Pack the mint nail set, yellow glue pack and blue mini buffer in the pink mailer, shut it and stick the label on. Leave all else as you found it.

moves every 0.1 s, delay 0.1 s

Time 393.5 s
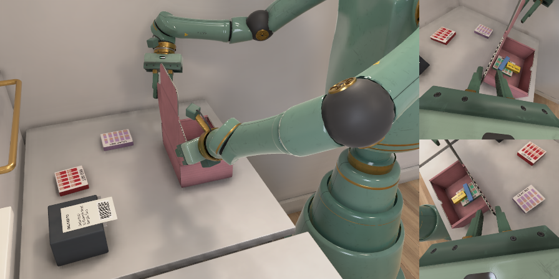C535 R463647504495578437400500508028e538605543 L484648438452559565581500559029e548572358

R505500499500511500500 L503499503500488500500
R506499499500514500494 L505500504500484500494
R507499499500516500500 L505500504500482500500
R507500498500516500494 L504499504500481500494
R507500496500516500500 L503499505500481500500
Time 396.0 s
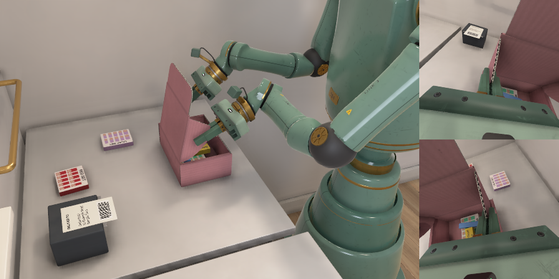C535 R477650496424561477472502596002e584631535 L490650450415539464460499592003e560617402

R505511504497500514500 L508508502495501514500
R504511504497499513500 L507508501495502513500
R503511505498498512500 L507508500495503512500
R502510505500497511500 L506508500495504510500
R502508505501497508500 L505507500496503507500
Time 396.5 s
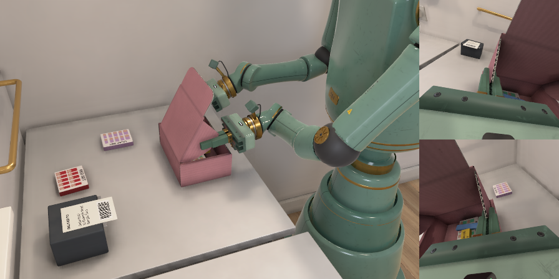C535 R479654497412536470469503595002e594631542 L493653451407511464464499593003e564619407

R501506504501498505500 L504505499497502505500
hold
L502503499500501500500
L501502499
R499502502501501499500
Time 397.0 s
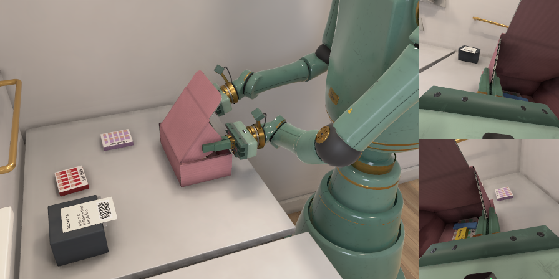C535 R480656498410526465464500593002e595630545 L494655451405501468468502595003e564620407

hold
hold
L501502499501499499540
L501502499501499499540
L501501500501500500539
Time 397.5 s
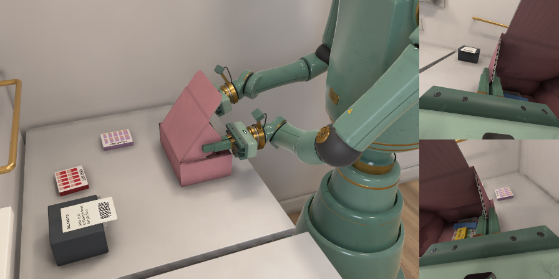C535 R480656498410527466464499593002e595630545 L495655451405501468468502595018e565620407

hold
L501500501
L506500502
L514499503
L525500504503499499500e511507496
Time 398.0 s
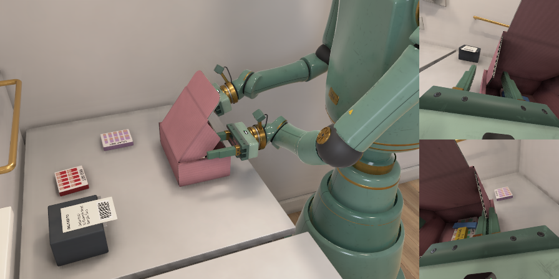C535 R480656498410527466465499593002e596630544 L496655451405502468468501595057e565621407

L534500505506498497500e517510496
L536499503510497496500e522511495
L533497500513496495500e523511493
L523493492515495494500e518508486
L512487484516494493500
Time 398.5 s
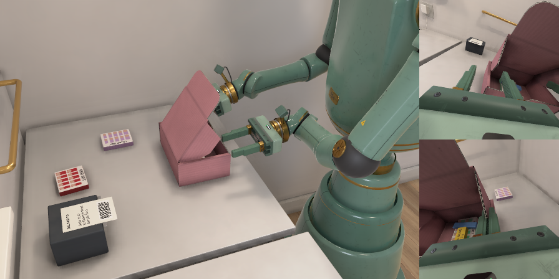C535 R480656498410527466465499594002e595631544 L512655453407512465464490593057e575626404

L501483479516494493500
L493483477516495493500
L487483476516495494500
L485483476516495494500
L483484477516495493500
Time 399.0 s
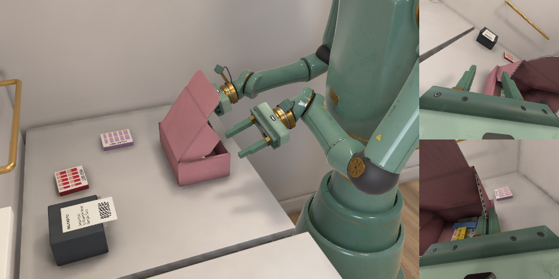C535 R480656498410527466465499594002e596631544 L513647442414536464452468582057e579626392

L483484477516495493500
L482485478516495493500e494492483
L482485478516495493500
L481485478516495493500
L481484479516495493500
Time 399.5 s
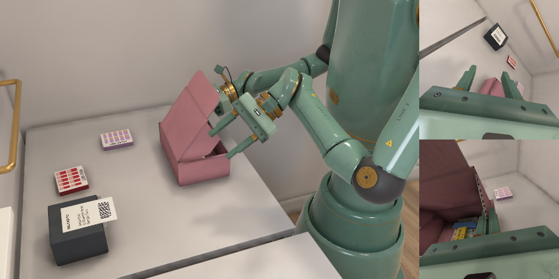C535 R480656498410527466465499594002e596631544 L503638430423557470440453564057e576622383

L481484481516495493500
L481484481516495493500
L481483482516495493500
L480482483516495493500
L479481486516495493500
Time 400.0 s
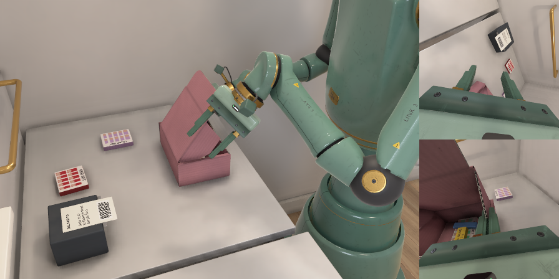C535 R480656498410527466465499594002e596631544 L493630419434574484428445542057e573619379

L479481491516495493500
L480481500516495493500
L483482510516495493500
L489486522516495493500
L495491531516495493500
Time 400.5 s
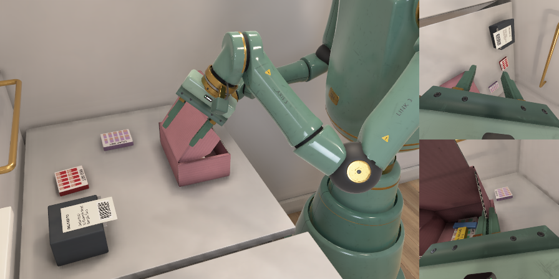C535 R480656498410527466465499594002e596631544 L482620417446584502418446518057e562614383

L501496536516495494500
L505499537516495494500
L507501537517495493500
L507502537517495493500
L507502537516495493500
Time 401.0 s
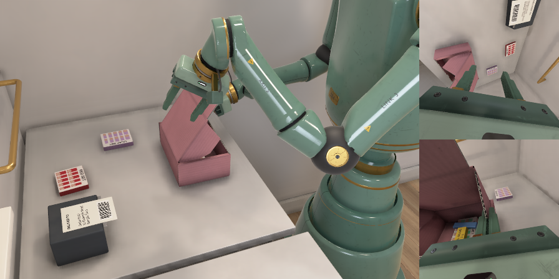C535 R480656498410527466465499594002e596631544 L482618435455586524411455494057e558614395

L507502538516495493500
L507502538517495493500
L506502537517495493500e506506522
L505503536516496493500e507506522
L504503534515496494500e508505520
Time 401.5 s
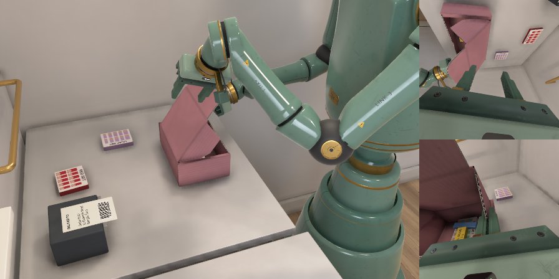C535 R480656498410527466465499594002e596631544 L486619456463581546408473473057e559616406

L502503526512496495500
L502504517508498497500
L505504510504499499500
L510505506
L514509505
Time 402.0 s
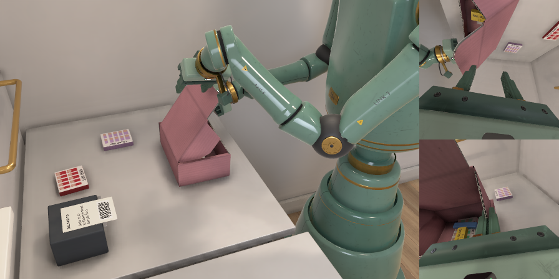C535 R480656498410527466465499594002e596631544 L488621468466574558408486464057e563618413

L517514506
L515519505
L512524505
R499501500 L507528502e516509501
L501529500e513507501
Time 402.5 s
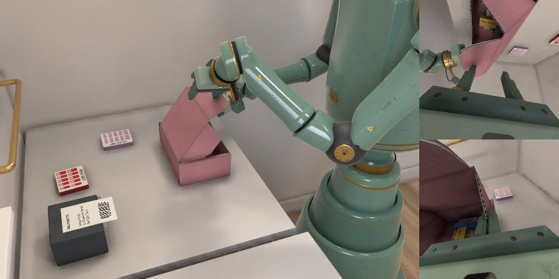C535 R480657498410526466464499593002e596631544 L495629471466573559408486464056e571623413

L496527497499500499500
L493525496500500498500
L494520496
L494513497500500499500
L496507498
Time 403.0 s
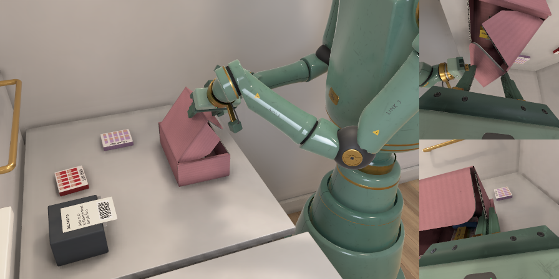C535 R480657498410527466465499594002e596631544 L494641471468573560407488464057e574625412

hold
L499501499499500500500
hold
hold
R500501500500500499518 L499501499499500500487
hold
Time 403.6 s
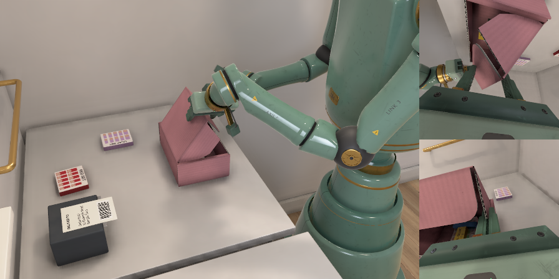C535 R480657498410527466465499594002e596631544 L493643470468574560407489464057e574625412

hold
L501501500500500500497
hold
hold
L500501500
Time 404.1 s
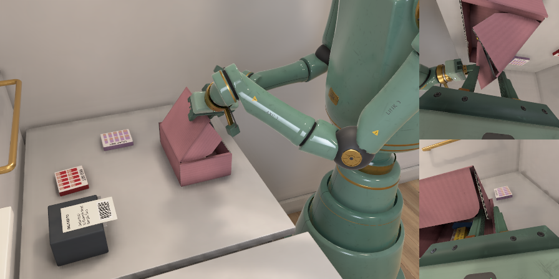C535 R480657498410528466465499594020e595631544 L493643470468574560407489464043e574625412

hold
L500500500500500500500
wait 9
R506499502
R514498505
R524497509
R531497513
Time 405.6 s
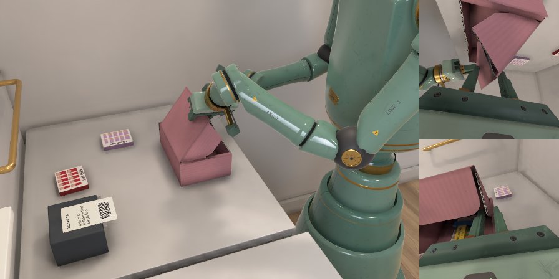C535 R483657499410528466465499594020e598630545 L493643470468574560408489464043e574625412

R530495519500498499500 L502502501499500502500
R523493525501496499500 L504504502498500506500
R512491532501493497500 L507509503496501510500
R503490535501492496500 L509513503494501513500
R497492529501493497500 L510516503494500514500
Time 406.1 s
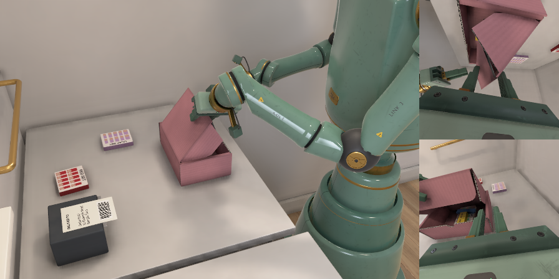C535 R496654511413531462459499591020e608623563 L494644471462572558409480465042e578627411

R496494520501494498500 L511517503494500515500
R498497510 L510517503495501513500
L509516502496501509500
L508514502498500505500
L505510501499500502500
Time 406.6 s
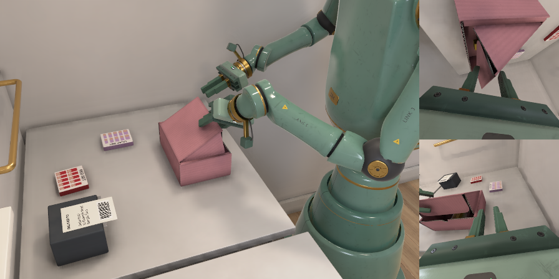C535 R495651520418534455452500588020e601613579 L499652473445566551416455468043e590631409

L503506500
hold
hold
hold
hold
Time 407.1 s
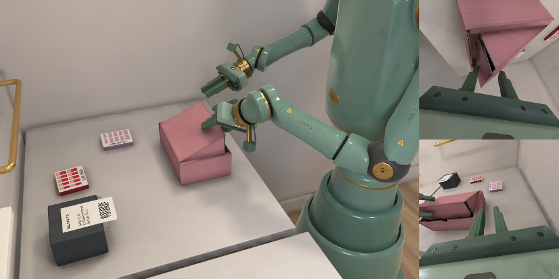C535 R495651520418534455452500588020e601613579 L500654473444565551417453469043e592631408

L502502500500500497507
L503503500502500494500
L504504501504499489500
L504506501505499485500
L504506501506500483500e489497507
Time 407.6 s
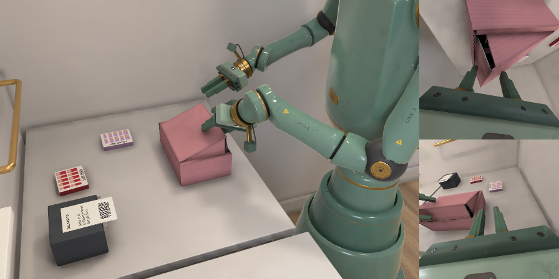C535 R495651520418534455452500588020e601613579 L502656473451569553413464466050e591631409

L503506501506500482500
L502506501506500482500
L502507501507500482500
L501507501506500483500
L500507500505500485500
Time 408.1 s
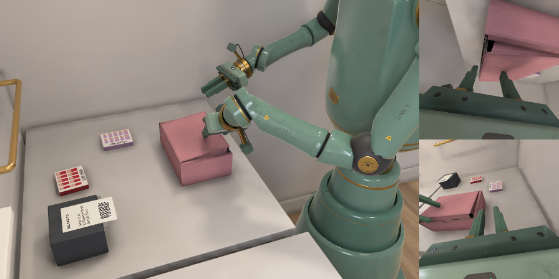C535 R495651520418534455452500588020e601613579 L503659474474574562407498464050e583629411

L500507500504500490500
L500506500502500494500
hold
hold
hold
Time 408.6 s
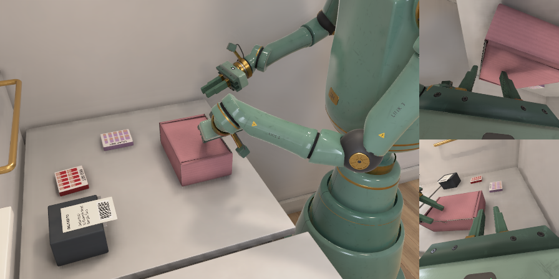C535 R495651520418534455452500588020e601613579 L503661474484574566407512464050e578627412

Re502502498
Re504505494
Re506506491
Re507507490
Re507508489
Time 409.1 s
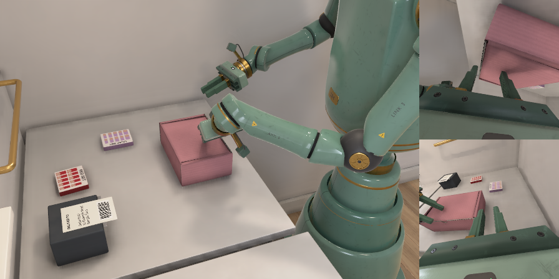C535 R495651520418534455452499588020e603615577 L503661474484574566407512464050e578627412

Re508509487
Re507508488
hold
hold
R500500500499500500500
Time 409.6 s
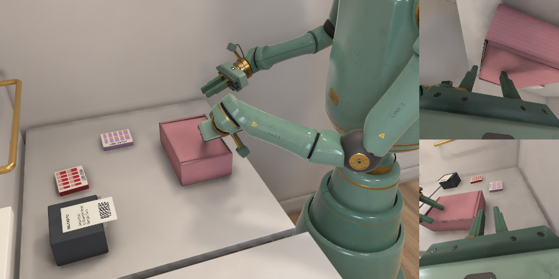C535 R495651520417534455452499588020e606618572 L503661474484574566407512464050e578627412

hold
hold
R498497498501499499500 L500496499
R496494496502498497500 L500489498
R490490492504496494500 L497477494497499503500
